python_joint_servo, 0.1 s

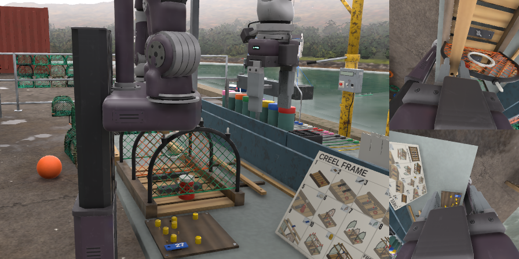R joints 52 -10 30 113 0 48 8, 231 -407 481, 0 1 -100, -87 -50 0, 74. L joints 104 15 34 123 -2 8 1, -1 431 309, 0 -2 -100, 97 22 0, 23. Torso joints 904. Base. Camera -29 -1145 591, 15 97 -21, 99 -14 2
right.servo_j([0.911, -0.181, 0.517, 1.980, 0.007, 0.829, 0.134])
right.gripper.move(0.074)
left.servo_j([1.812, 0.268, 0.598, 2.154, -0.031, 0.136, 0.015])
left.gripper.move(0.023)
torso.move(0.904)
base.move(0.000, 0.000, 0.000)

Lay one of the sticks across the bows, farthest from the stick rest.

left.servo_j([1.810, 0.283, 0.609, 2.146, -0.037, 0.119, 0.021])
left.gripper.move(0.000)
